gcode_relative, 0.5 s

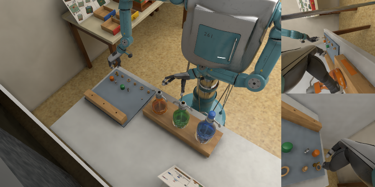R 260 -597 840, 3 -4 -100, 69 -72 5, 10, tips 15 29 124, 15 64 126, 6 43 74. L 268 -156 852, 80 -15 -57, 19 98 0, 96, tips 16 19 119, 21 -113 121, 4 -113 122. Base. Camera 970 132 1896, -46 -35 -82, -50 86 -9

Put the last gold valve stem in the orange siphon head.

T1 G91 G1 X2.0 Y0.4 Z-11.4 A0.0 B0.0 C0.0 S9.7
